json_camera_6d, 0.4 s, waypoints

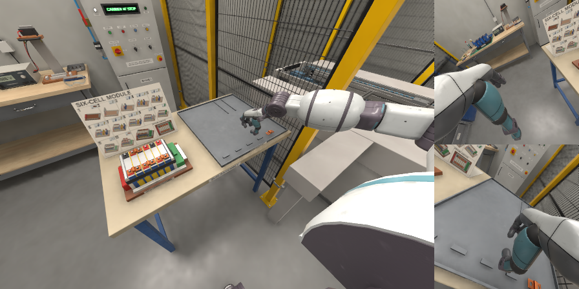R 182 -83 832, -1 67 74, -54 -62 57, 19, tips 24 31 133, 25 86 135, 9 54 92. L -626 205 201, 0 69 72, 74 48 -46, 119, tips 21 14 152, 30 -130 154, 6 -130 154. Base. Head -28 46. Camera 617, 0 -70 -72
{"right": {"position": [0.182, -0.083, 0.832], "rotation": [-0.844, 0.393, -0.366, -0.537, -0.625, 0.567], "gripper": 0.019, "thumb": [0.024, 0.031, 0.133], "index": [0.025, 0.086, 0.135], "middle": [0.009, 0.054, 0.092]}, "left": {"position": [-0.626, 0.205, 0.201], "rotation": [0.669, -0.539, 0.511, 0.743, 0.484, -0.462], "gripper": 0.119, "thumb": [0.021, 0.014, 0.152], "index": [0.030, -0.130, 0.154], "middle": [0.006, -0.130, 0.154]}, "base": [0.000, 0.000, 0.000], "head": [-0.488, 0.802]}

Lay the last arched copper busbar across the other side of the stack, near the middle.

{"right": {"position": [0.335, -0.089, 0.901], "rotation": [-0.838, 0.396, -0.376, -0.546, -0.620, 0.564], "gripper": 0.019, "thumb": [0.024, 0.030, 0.133], "index": [0.025, 0.086, 0.135], "middle": [0.009, 0.055, 0.092]}, "left": {"position": [-0.626, 0.205, 0.201], "rotation": [0.669, -0.538, 0.513, 0.743, 0.484, -0.462], "gripper": 0.119, "thumb": [0.021, 0.013, 0.152], "index": [0.030, -0.130, 0.154], "middle": [0.006, -0.130, 0.154]}, "base": [0.000, 0.000, 0.000], "head": [-0.488, 0.802]}
